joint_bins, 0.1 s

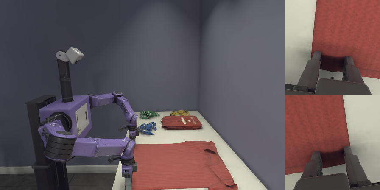R joints 109 61 52 119 -70 -79 78, 428 -253 815, 1 0 -100, 0 -100 0, 40. L joints 90 52 73 119 -72 -90 95, 419 169 815, 1 0 -100, 1 -100 0, 40. Torso joints 704. Base. Camera 541 -1090 1456, -3 98 -21, 100 3 -3

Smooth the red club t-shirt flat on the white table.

128 133 128 135 125 126 132 109 126 132 130 133 126 126 130 109 128 128 128 128
